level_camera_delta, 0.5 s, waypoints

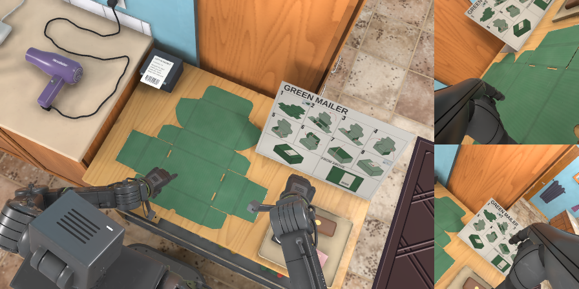R 182 1008 253, 0 100 0, 41 0 91, 61, tips 13 -11 103, 13 89 104, 5 36 62, -8 34 55, -18 33 50. L -143 1364 374, 4 99 9, -71 10 -70, 60, tips 13 10 103, 13 -87 104, 5 -37 62, -9 -34 55, -18 -33 50. Base. Camera 2230, 2 94 35, 100 -2 0

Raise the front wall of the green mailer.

R469626495500471503499t500500500i500500500m500500500r500500500l501500500 L499510491500500500470t500478492i501519490m500500499r500500500l500500500 B500500500
